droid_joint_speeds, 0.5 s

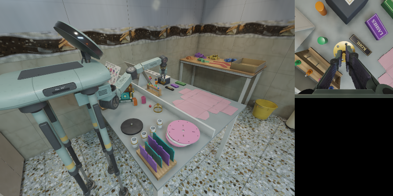R joints -35 106 91 47 86 94 -57, 917 153 122, 14 13 -98, 71 -70 1, 8. Torso joints 572. Base. Camera -2 -792 663, 51 70 -51, 79 -61 -4

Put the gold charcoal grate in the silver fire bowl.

[-0.78, 0.17, -0.38, 1.15, 0.17, -0.08, -0.60, 0.94, 0.000, 0.000, 0.000, 0.000]
